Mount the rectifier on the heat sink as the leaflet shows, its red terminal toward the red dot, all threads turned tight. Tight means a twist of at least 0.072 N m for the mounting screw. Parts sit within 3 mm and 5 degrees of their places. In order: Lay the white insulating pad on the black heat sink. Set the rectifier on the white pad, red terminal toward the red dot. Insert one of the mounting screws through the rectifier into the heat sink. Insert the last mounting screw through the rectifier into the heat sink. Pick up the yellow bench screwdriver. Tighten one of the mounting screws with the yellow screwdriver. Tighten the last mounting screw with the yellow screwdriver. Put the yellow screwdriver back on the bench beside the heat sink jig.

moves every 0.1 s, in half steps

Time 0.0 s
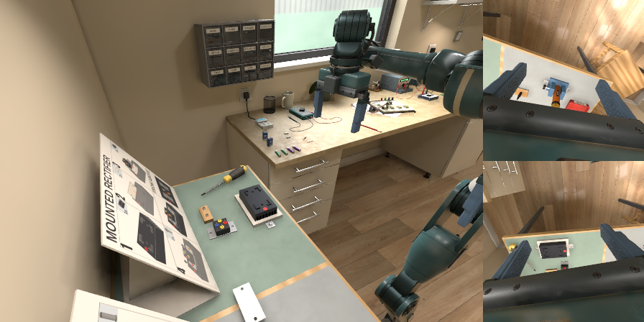C533 R562567392500600500552500415110e595535456 L591572298500600500551500414110e641533244

hold
B500499500
B502496499
B503492498
B505488497
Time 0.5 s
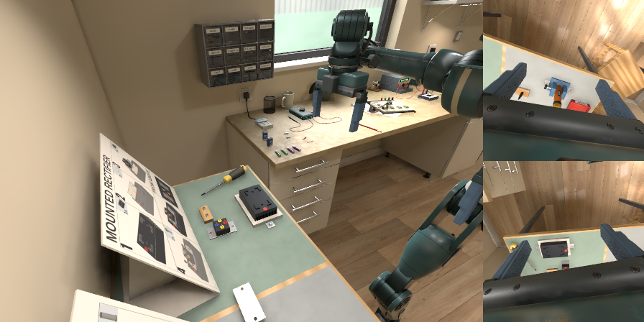C533 R561567393500600500552500414110e594535457 L590572299500600500551500414110e639533245

B506485496
B508481495
B509478495
B511475494
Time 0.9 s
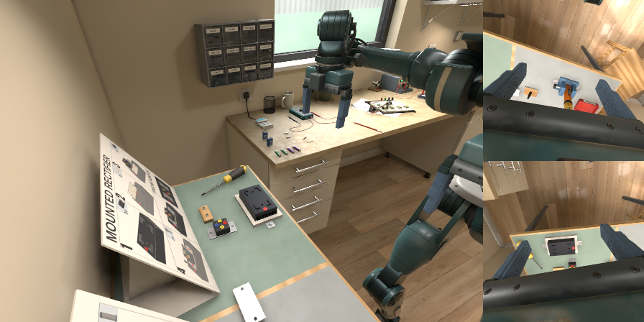C533 R556567400500600500551500414110e588535464 L583572305500600500550500413110e631533251

B512472493
B512470492
B513468492
B514466492
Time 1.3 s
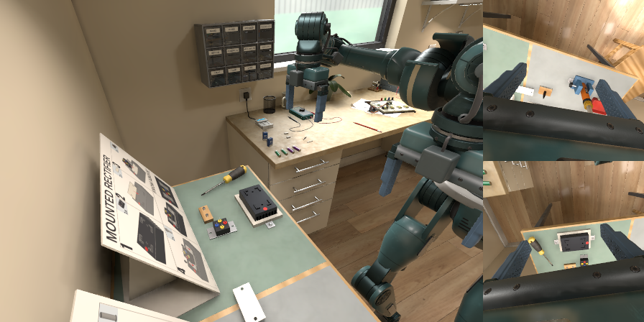C533 R544567413500600500549500413110e579535474 L569572317500600500548500412110e617533261

B514464491
B515463491
B515463491
B515463491
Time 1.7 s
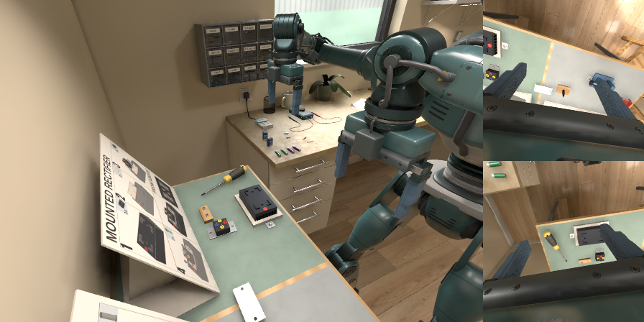C533 R533567425500600500546500411110e569535488 L556572329500600500545500411110e600533273

B515463490
B515463490
B515464491
B514466492
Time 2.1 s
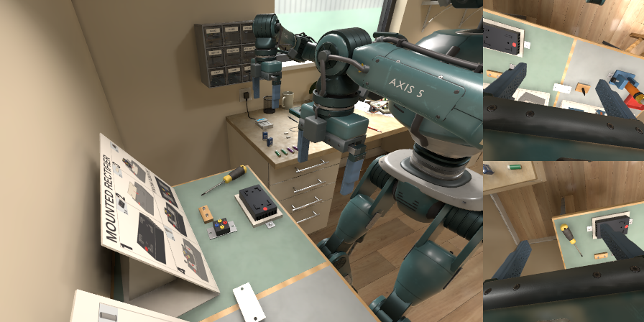C533 R520567442500600500543500410110e559535502 L539572346500600500542500409110e584533287

B514467492
B513469492
B512472493
B510474494
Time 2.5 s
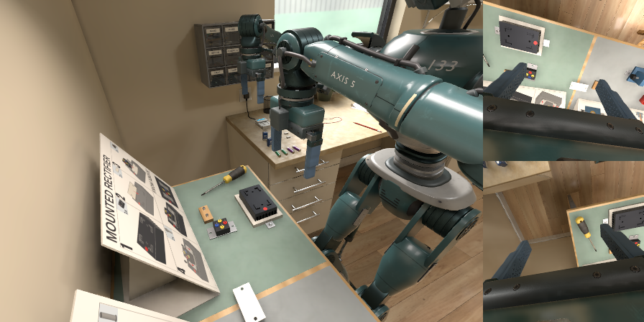C533 R511567454500600500541500409110e550535514 L528572357500600500541500409110e570533298

B509477494
B508481495
B507484496
B505487497
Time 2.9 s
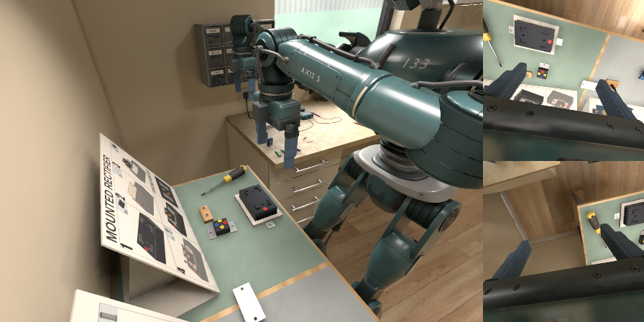C533 R504567463500600500540500408110e545535522 L520572365500600500539500408110e562533306

B504491498
B502495499
hold
hold
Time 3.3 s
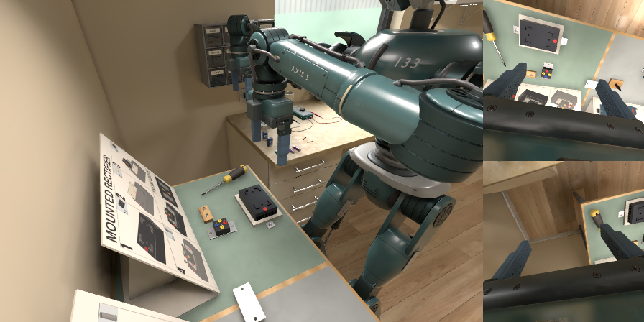C533 R502567466500600500539500408110e544535524 L517572369500600500538500408110e559533308

hold
hold
L496508489500508500460e506494491
L493518475500520500460e515486481
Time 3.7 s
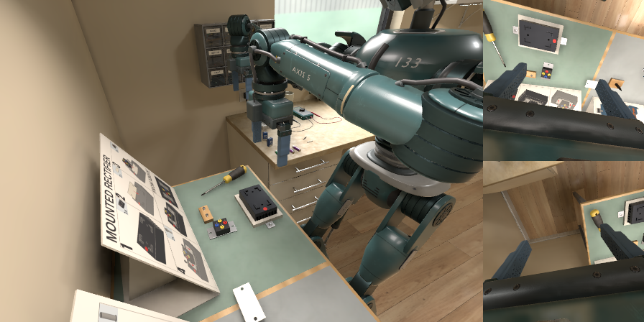C533 R502567466500600500539500408110e544535524 L517572368500600500536500407105e560532307

L490532455500536500460
L483546438500548500460
L479554429500556500466
L480556422500560500500
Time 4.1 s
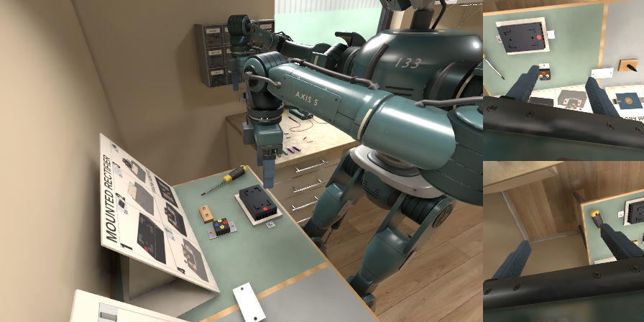C533 R502567466500600500539500408110e544535524 L514582355500600501503501400069e565536300

L480558420500562500500
L480558420498562500500
L480558422498562500500e522520478
L478556425500562500500e523514480
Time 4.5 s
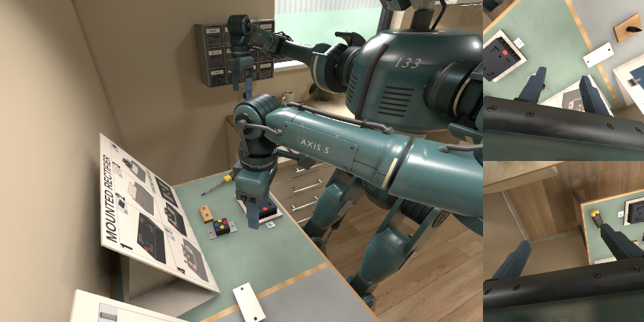C533 R502567466500600500539500408110e544535524 L509595337501600500456500410053e571543294

L478556425500562500500e516528487
L480558422500564500500e516536489
L481562428500562502500e515530491
L483564438498556502500
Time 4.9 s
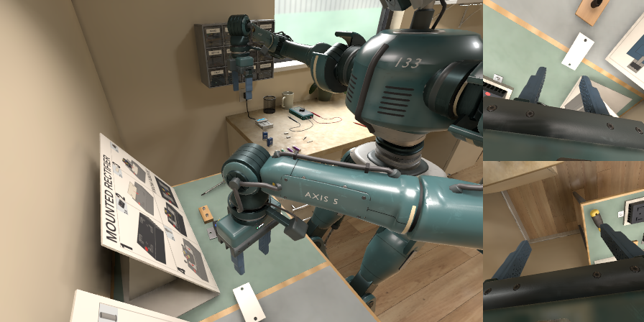C533 R502567466500600500539500408110e544535524 L504608320500600501420501440053e574549291

L488560455498542500500
L492552475500528500500
L496536491500514500500
L499522496
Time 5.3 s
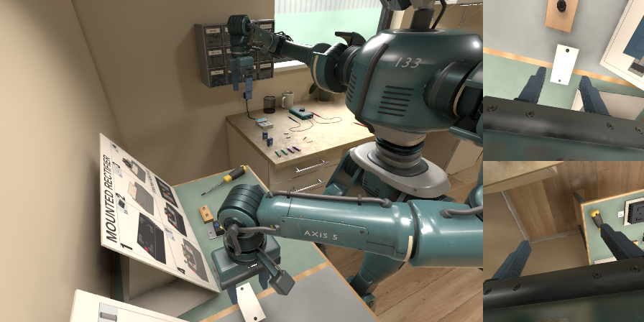C533 R502567466500600500539500408110e544535524 L503620314501600501408501460053e574554292

hold
hold
hold
L500506502
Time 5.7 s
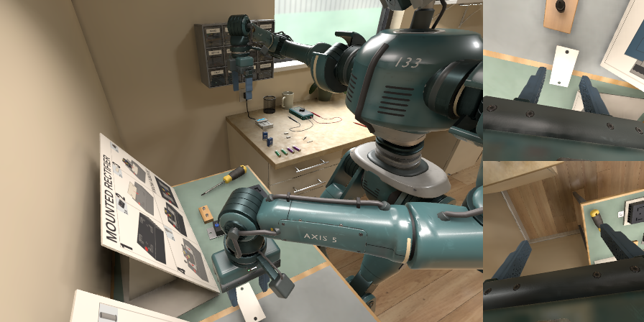C533 R502567466500600500539500408110e544535524 L503621314500600500408500460053e574555292

L500512502
L499522504
L499530504
L499534504
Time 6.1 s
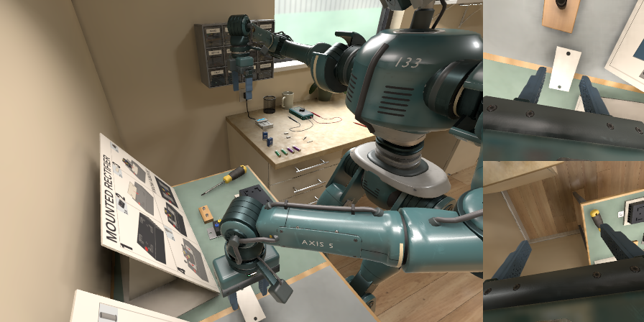C533 R502567466500600500539500408110e544535524 L503626314501600500408501460053e574557293

L497532505
L498526502
L500518502
L500510502
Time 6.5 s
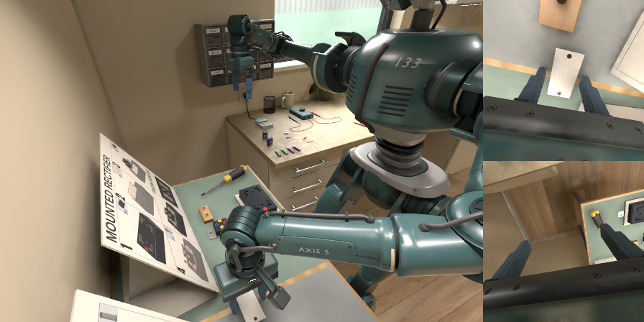C533 R502567466500600500539500408110e544535524 L502631315501600500408501460053e573560295

L500506500
hold
hold
L500500500500500500497
hold
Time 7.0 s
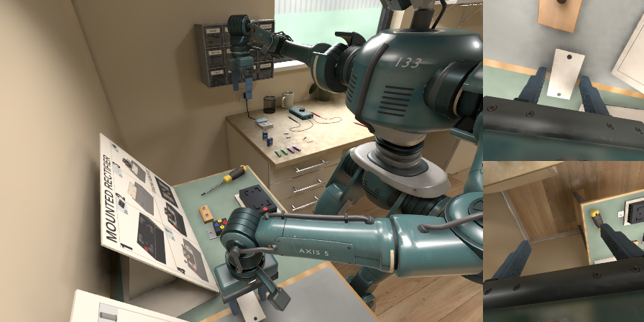C533 R502567466500600500539500408110e544535524 L502632315500600500408501460053e573560295

hold
L500500500500500500497
hold
L500500500500500500497
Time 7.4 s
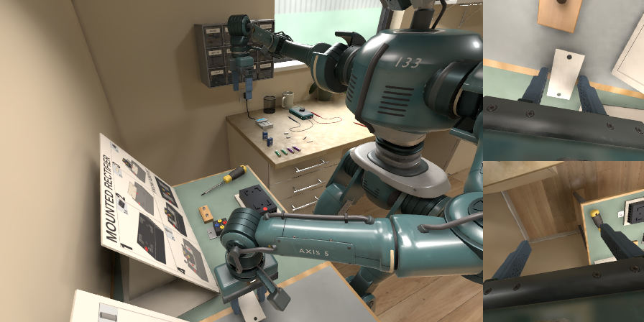C533 R502567466500600500539500408110e544535524 L502632315500600500408501460047e573560295

hold
L500500500500500500497
hold
L500500500500500500497
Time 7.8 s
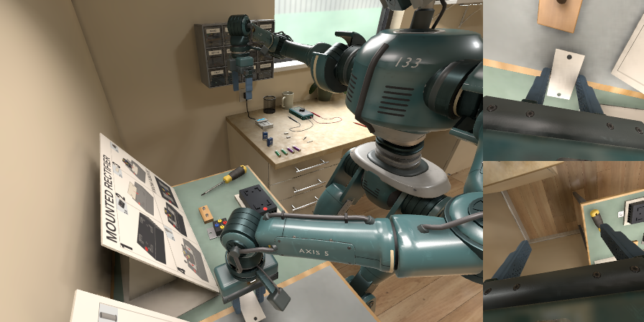C533 R502567466500600500539500408110e544535524 L502632315500600500408501460041e573560295

hold
L500500500500500500497
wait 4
L500492500
L500482502
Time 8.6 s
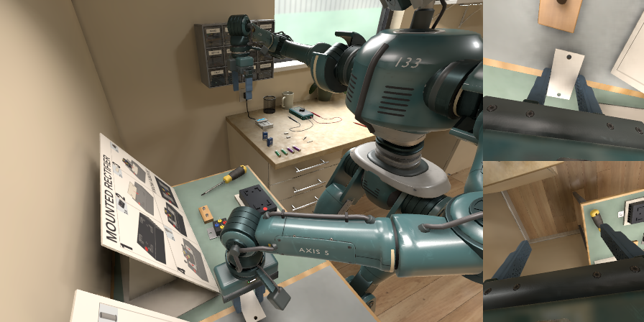C533 R502567466500600500539500408110e544535524 L502631315501600500408501460039e573560295

L500462512
L502444524e499470492
L505432538e499462492
L507430550
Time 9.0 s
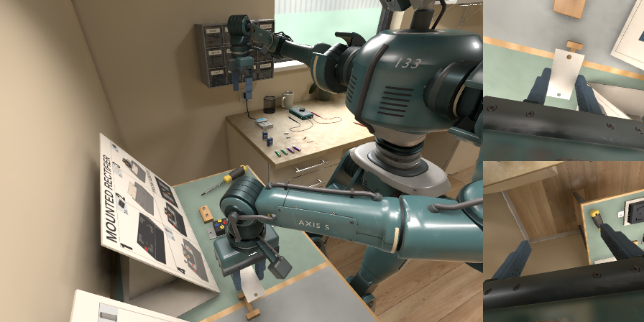C533 R502567466500600500539500408110e544535524 L503618322500600500408500460039e573554293

L507442564500502500500
L510458577
L509478586
L510494592
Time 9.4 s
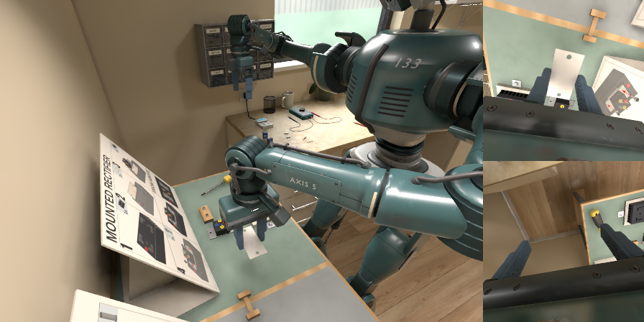C533 R502567466500600500539500408110e544535524 L505610336500600500408500461039e569551296

L511500598
L512500600e467500540
L511500598
L511502596
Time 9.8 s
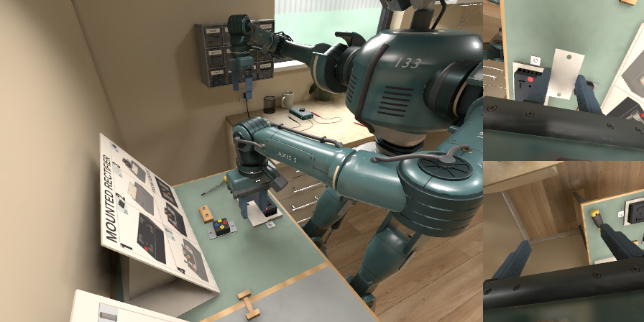C533 R502567466500600500539500408110e544535524 L508610361500600500408500461039e561551305

L511502598
L511500598
L510504592
L508512582
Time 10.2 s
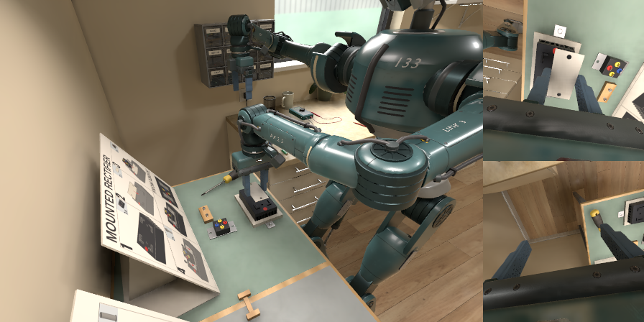C533 R502567466500600500539500408110e544535524 L510611380500600500408500461039e554553319

L506524558
L504532536e492508526
L503528516e497510515
L501516504e501510504
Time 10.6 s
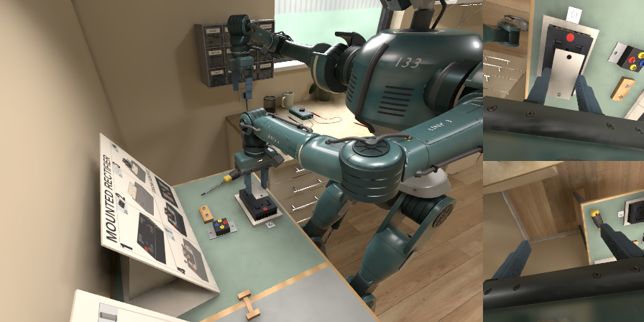C533 R502567466500600500539500408110e544535524 L511617389500600500408501461039e552556325

L500508500e500502500
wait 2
L500500500
hold
L500504500
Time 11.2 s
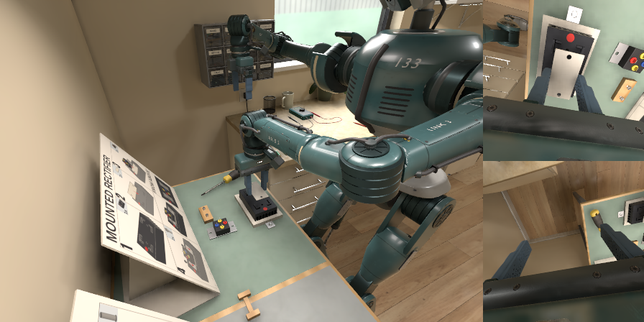C533 R502567466500600500539500408110e544535524 L511617389500600500408500461039e552556325

L500508500
L502516500
L502520502
L502520502
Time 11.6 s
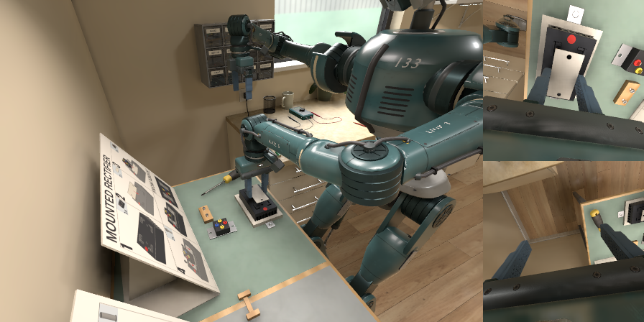C533 R502567466500600500539500408110e544535524 L512621389500600500408500461039e552558326

L502516502
L500512500
L500508500
L500506500
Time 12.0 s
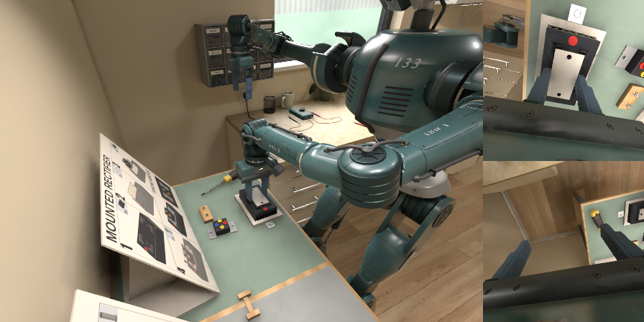C533 R502567466500600500539500408110e544535524 L512623389500600500408500461039e553559326

hold
hold
hold
L500500500500500500511
hold
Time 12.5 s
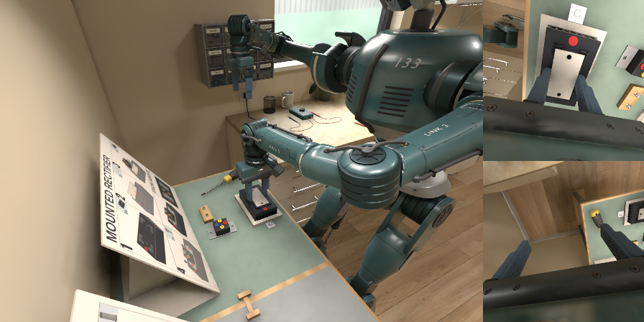C533 R502567466500600500539500408110e544535524 L512624389500600500408500461039e553560326

hold
hold
hold
hold
L500492500
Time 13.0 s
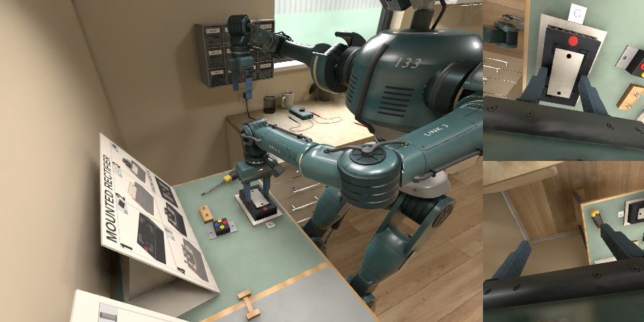C533 R502567466500600500539500408110e544535524 L512624389500600500408500461050e553560326

L498482498500494500504
L490466492500480500500
L485456486500464500500
L478454481500452500500
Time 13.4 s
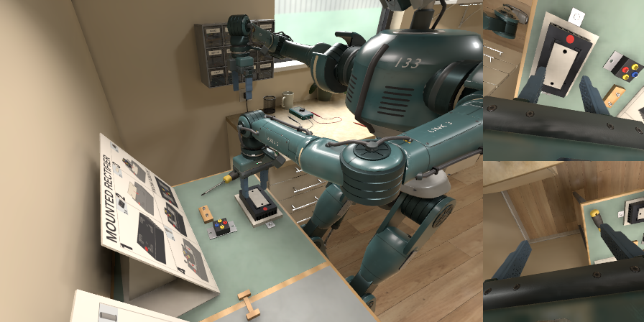C533 R502567466500600500539500408110e544535524 L509616387500600500418500443054e552557325

L471456477500442500500
L464468470500436500500
L459482465500434500500
L455492461500434500500e498488500
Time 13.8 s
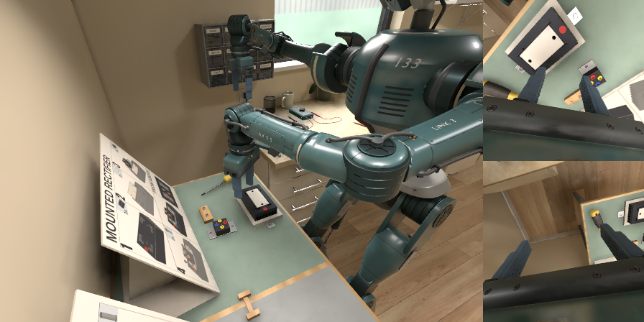C533 R502567466500600500539500408110e544535524 L501610380500600501454501411054e552554324

L452498458498434500500
L450500458498432500500
L450502460500434502500
L457510463500438502500
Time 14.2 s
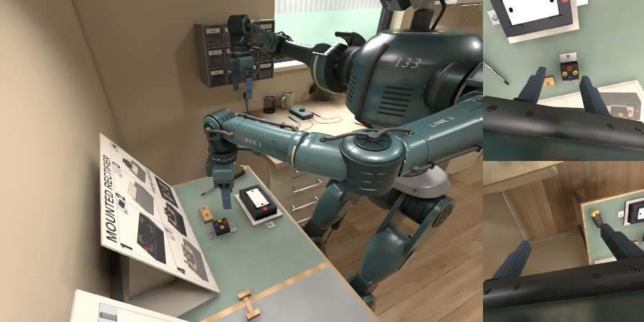C533 R502567466500600500539500408110e544535524 L490610371500600500504500400054e551553326

L464520468500444500500
L474532478500456500500
L484538489500470502500
L493532495500486502500
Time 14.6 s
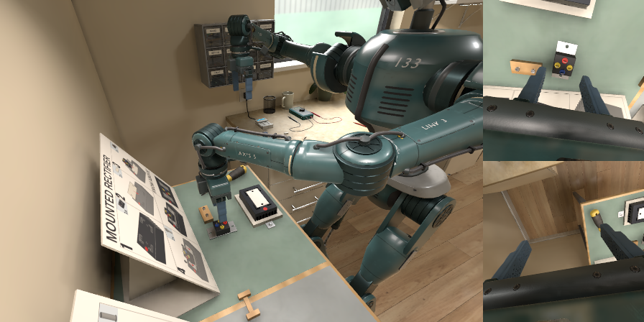C533 R502567466500600500539500408110e544535524 L485617367500600501534500406054e551556330

L498520498498496500500
L500510500
hold
hold
hold
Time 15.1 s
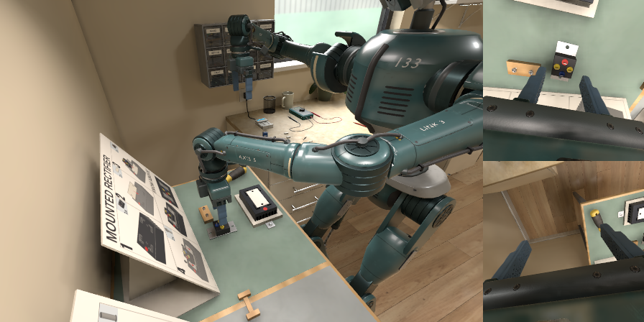C533 R502567466500600500539500408110e544535524 L485619367500600500534500406054e551557331

L500506500
L500514500
L500524500
L500532500
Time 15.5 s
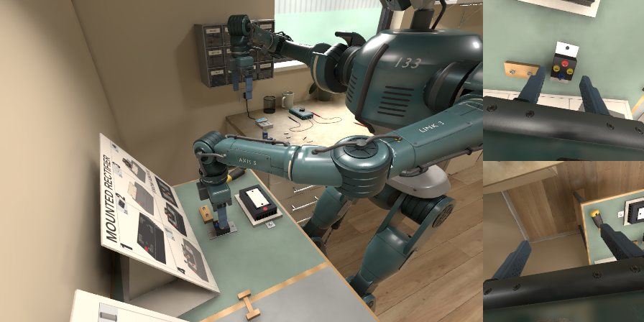C533 R502567466500600500539500408110e544535524 L485622366500600500534500406054e551559332

L500536500
L498532500
L500528502
L500526500
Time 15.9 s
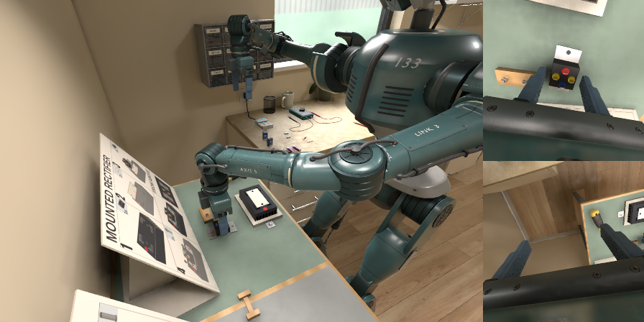C533 R502567466500600500539500408110e544535524 L485629367500600500534500406054e551562334

L500518498
L500510500
hold
L500502500
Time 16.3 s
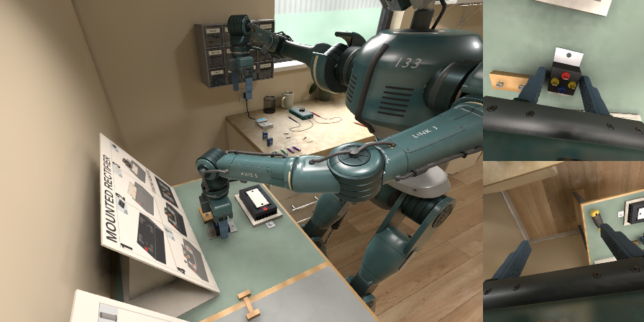C533 R502567466500600500539500408110e544535524 L485632367500600500534500406054e552564335

L500500500500500500494
hold
L500500500500500500494
hold
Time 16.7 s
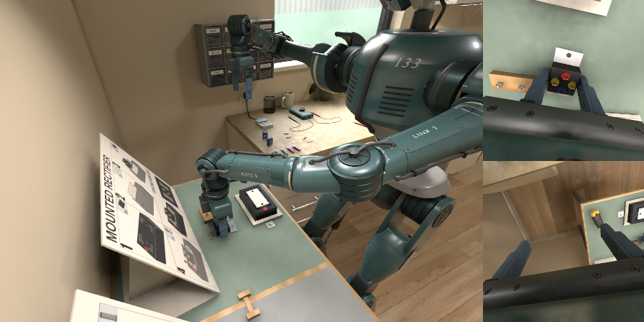C533 R502567466500600500539500408110e544535524 L485632367500600500534500406044e552564335

L500500500500500500494
hold
L500500500500500500494
hold
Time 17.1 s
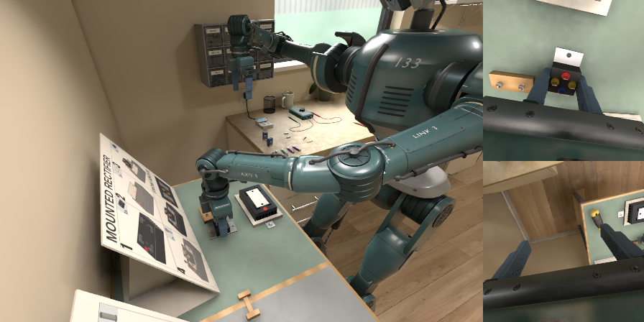C533 R502567466500600500539500408110e544535524 L485632366500600500534500406040e552564335

hold
hold
L500492500e499488494
L502480502500504500500
L505464505502514500500
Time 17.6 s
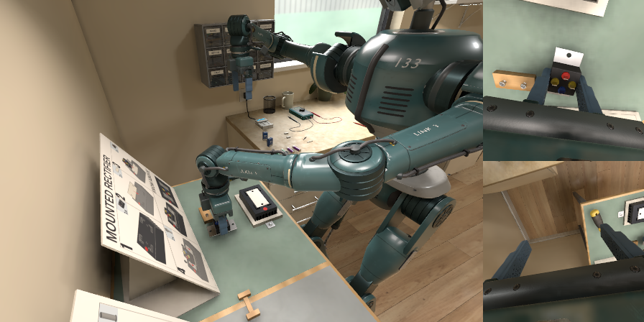C533 R502567466500600500539500408110e544535524 L485629367500600500532500405039e551562334

L510450508502528500500
L519438515500546500500
L524436520500558500500
L529438523500564500500
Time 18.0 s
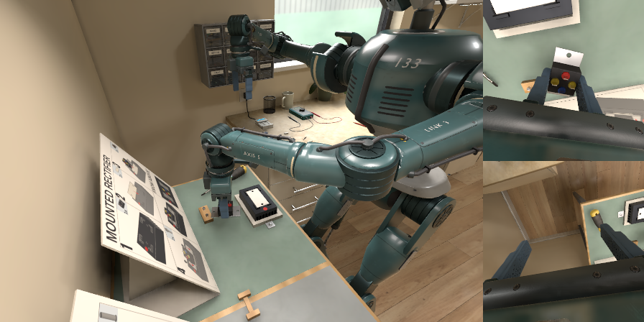C533 R502567466500600500539500408110e544535524 L489616370500600500495500400039e551557328

L531444525500568500500
L536458532500568498500e500474488
L543472537500566498500
L550486542500568500500
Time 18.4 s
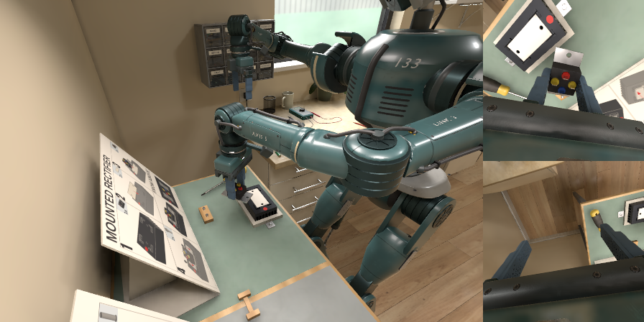C533 R502567466500600500539500408110e544535524 L498608378500600500445500417039e552552325

L553498545500568500500
L553504545500566498500
L550508542500560498500
L538518532500546500500
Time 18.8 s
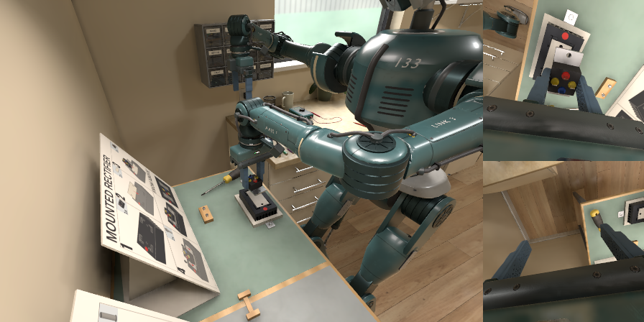C533 R502567466500600500539500408110e544535524 L509609386500600500415500448039e552553324

L522526520500530500500
L510524508500516500500e500504502
L503518504
hold
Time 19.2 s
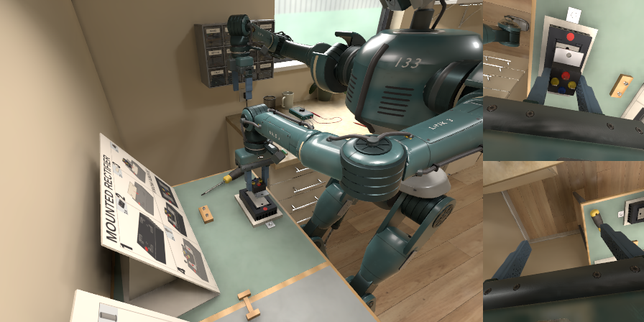C533 R502567466500600500539500408110e544535524 L512614389500600500408500461039e552555325

L500502500
hold
hold
L500504500
L500510500
